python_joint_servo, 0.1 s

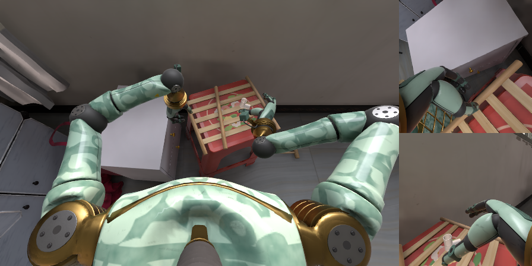R joints 102 46 43 139 5 98 5, 426 -186 506, 74 30 -60, 49 -85 18, 81, tips 13 -11 103, 18 89 104, 3 90 105. L joints 78 23 100 92 79 97 -3, 410 50 458, 19 -54 -82, 27 -77 57, 29, tips 13 -19 104, 18 -61 106, 3 -60 105. Torso joints 247. Head 0 66. Camera 114 -1 964, 40 0 -92, 0 -100 0
right.servo_j([1.777, 0.794, 0.743, 2.428, 0.090, 1.711, 0.087])
right.gripper.move(0.081)
right.move_thumb(0.013, -0.011, 0.103)
right.move_index(0.018, 0.089, 0.104)
right.move_middle(0.003, 0.090, 0.105)
left.servo_j([1.362, 0.395, 1.746, 1.603, 1.371, 1.701, -0.052])
left.gripper.move(0.029)
left.move_thumb(0.013, -0.019, 0.104)
left.move_index(0.018, -0.061, 0.106)
left.move_middle(0.003, -0.060, 0.105)
torso.move(0.247)
head.move(0.000, 1.152)

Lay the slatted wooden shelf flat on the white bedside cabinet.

right.servo_j([1.800, 0.821, 0.742, 2.423, 0.117, 1.661, 0.070])
right.move_thumb(0.013, -0.007, 0.104)
right.move_index(0.018, 0.082, 0.105)
right.move_middle(0.003, 0.085, 0.105)
left.move_thumb(0.013, -0.018, 0.104)
left.move_index(0.018, -0.060, 0.106)
left.move_middle(0.003, -0.061, 0.105)
